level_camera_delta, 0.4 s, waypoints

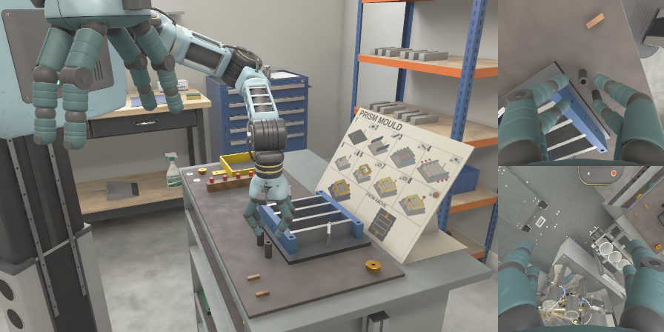R -130 83 361, 0 100 0, 46 0 89, 112, tips 19 -66 131, 19 66 131, -19 66 131, -19 -66 131. L 32 449 752, 0 100 1, -97 0 23, 29, tips 19 22 131, 19 -23 131, -19 -22 131, -19 23 131. Base. Camera 539, -1 37 93, 100 3 0

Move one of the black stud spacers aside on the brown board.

R500500500 L488524484499526500501t500500500i500500500m500500500r500500500 B500500500
